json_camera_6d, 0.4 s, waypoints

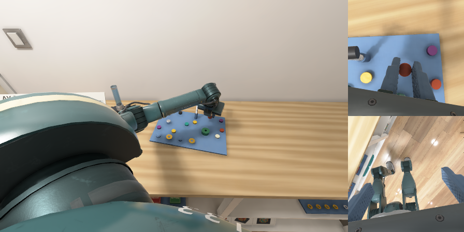R 377 106 121, 0 74 67, 69 48 -53, 110. L 187 -8 734, 23 38 89, 88 32 -36, 20. Base. Head 46 42. Camera 556, 0 -74 -67
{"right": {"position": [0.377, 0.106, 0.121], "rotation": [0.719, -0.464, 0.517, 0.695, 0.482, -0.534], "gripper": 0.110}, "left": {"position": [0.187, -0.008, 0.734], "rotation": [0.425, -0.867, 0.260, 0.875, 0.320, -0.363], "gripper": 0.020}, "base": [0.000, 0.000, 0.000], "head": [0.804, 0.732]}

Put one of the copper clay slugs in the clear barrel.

{"right": {"position": [0.376, 0.106, 0.121], "rotation": [0.720, -0.464, 0.516, 0.694, 0.481, -0.535], "gripper": 0.110}, "left": {"position": [0.080, -0.037, 0.711], "rotation": [0.425, -0.865, 0.268, 0.875, 0.317, -0.366], "gripper": 0.011}, "base": [0.000, 0.000, 0.000], "head": [0.803, 0.732]}
